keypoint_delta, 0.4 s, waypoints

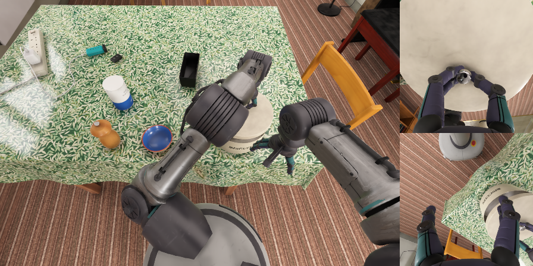R 172 437 174, 0 100 0, -76 0 65, 83, tips 0 -50 96, 8 49 97, -8 49 97. L 140 505 375, 2 100 0, 98 -2 -18, 4, tips 0 8 94, 8 -8 95, -8 -8 95. Camera 651, 0 87 49, 100 0 0

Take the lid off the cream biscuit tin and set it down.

L489500506495499500504499499t500494498i500508497m500508497
